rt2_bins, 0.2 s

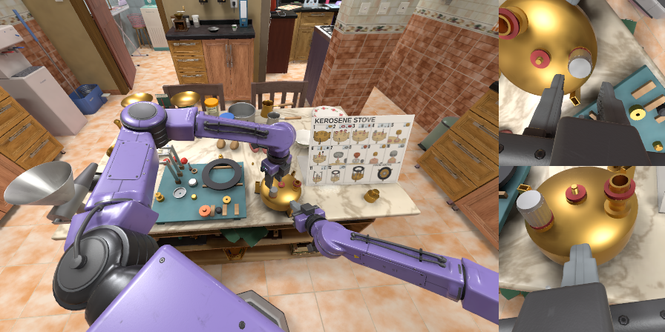R 488 69 94, 54 65 -53, 77 -64 1, 0. L 496 165 170, 0 0 -100, -94 34 0, 38. Base. Head 31 49. Camera 114 39 702, 56 34 -75, 51 -86 0

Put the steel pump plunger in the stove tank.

0 128 128 128 128 128 128 255 124 158 135 128 127 153 155 128 128 128 128 128
